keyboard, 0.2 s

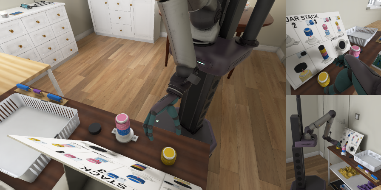R 67 441 288, 12 76 -64, -98 1 -18, 81, tips 15 -1 124, 21 95 125, 4 94 125, -12 95 121, -27 93 108. Base. Camera 525, -1 67 74, 100 1 0

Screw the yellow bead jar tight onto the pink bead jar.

> f1 q1
